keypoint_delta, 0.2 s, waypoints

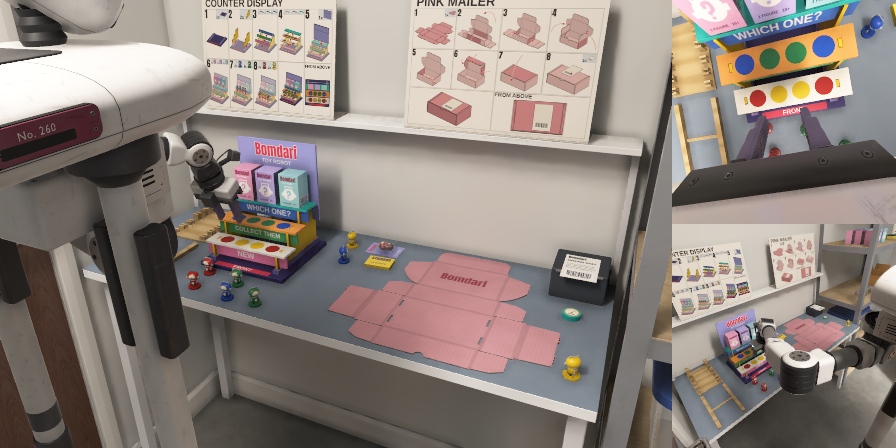R -288 569 1322, 18 90 39, 90 1 -43, 45. Base. Camera 737, -2 41 91, 100 4 0

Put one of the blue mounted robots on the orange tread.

R495532455504500497495500501
